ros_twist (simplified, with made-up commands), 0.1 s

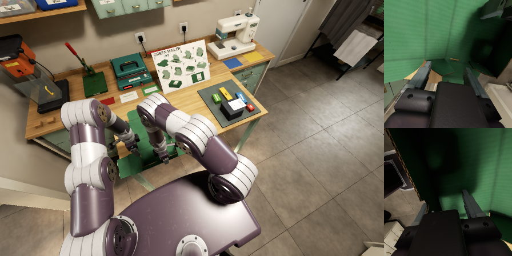R 384 -29 14, 1 -1 -100, 100 -1 1, 68. L 482 105 72, 3 0 -100, -100 1 -3, 81. Base. Camera 2 -30 878, 49 -23 -84, -43 -90 0

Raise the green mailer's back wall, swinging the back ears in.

right_twist: {linear: {x: 0.000, y: 0.000, z: 0.000}, angular: {x: 0.00, y: 0.00, z: 0.00}}
right_gripper: {position: 0.068}
left_twist: {linear: {x: -0.067, y: -0.001, z: 0.012}, angular: {x: 0.00, y: 0.00, z: 0.00}}
left_gripper: {position: 0.079}
cmd_vel: {linear: {x: 0.000, y: 0.000}, angular: {z: 0.00}}
